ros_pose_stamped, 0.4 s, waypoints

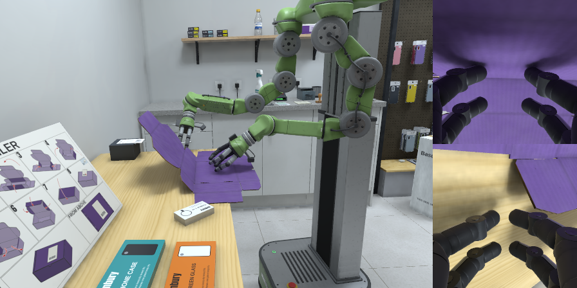R 592 -132 41, 26 57 -78, -9 82 57, 8, tips 18 -12 147, 18 12 147, -18 12 147, -18 -12 146. L 467 87 30, 82 -7 -57, 8 100 0, 36, tips 18 26 147, 18 -26 147, -18 -26 147, -18 26 147. Base. Camera 590 1178 404, -12 -96 -26, -99 13 -4
right_pose: {position: {x: 0.5916, y: -0.1317, z: 0.0415}, orientation: {x: -0.002, y: 0.943, z: 0.303, w: 0.136}}
right_gripper: {position: 0.0080}
right_thumb: {thumb_x: 0.0182, thumb_y: -0.0120, thumb_z: 0.1466}
right_index: {index_x: 0.0184, index_y: 0.0120, index_z: 0.1468}
right_middle: {middle_x: -0.0184, middle_y: 0.0116, middle_z: 0.1468}
right_ring: {ring_x: -0.0184, ring_y: -0.0119, ring_z: 0.1465}
left_pose: {position: {x: 0.4670, y: 0.0867, z: 0.0302}, orientation: {x: 0.036, y: 0.885, z: -0.021, w: 0.464}}
left_gripper: {position: 0.0357}
left_thumb: {thumb_x: 0.0184, thumb_y: 0.0261, thumb_z: 0.1468}
left_index: {index_x: 0.0184, index_y: -0.0255, index_z: 0.1467}
left_middle: {middle_x: -0.0184, middle_y: -0.0258, middle_z: 0.1467}
left_ring: {ring_x: -0.0184, ring_y: 0.0261, ring_z: 0.1467}
base: {forward: 0.0000, left: 0.0000, turn_left: 0.000}

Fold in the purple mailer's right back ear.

right_pose: {position: {x: 0.5947, y: -0.1304, z: 0.0387}, orientation: {x: -0.002, y: 0.943, z: 0.303, w: 0.136}}
right_gripper: {position: 0.0082}
right_thumb: {thumb_x: 0.0182, thumb_y: -0.0124, thumb_z: 0.1465}
right_index: {index_x: 0.0184, index_y: 0.0121, index_z: 0.1461}
right_middle: {middle_x: -0.0184, middle_y: 0.0119, middle_z: 0.1465}
right_ring: {ring_x: -0.0184, ring_y: -0.0117, ring_z: 0.1466}
left_pose: {position: {x: 0.4646, y: 0.0888, z: 0.0141}, orientation: {x: 0.036, y: 0.890, z: -0.019, w: 0.454}}
left_gripper: {position: 0.0418}
left_thumb: {thumb_x: 0.0205, thumb_y: 0.0259, thumb_z: 0.1469}
left_index: {index_x: 0.0184, index_y: -0.0313, index_z: 0.1488}
left_middle: {middle_x: -0.0184, middle_y: -0.0254, middle_z: 0.1467}
left_ring: {ring_x: -0.0184, ring_y: 0.0257, ring_z: 0.1467}
base: {forward: 0.0000, left: -0.0001, turn_left: 0.000}
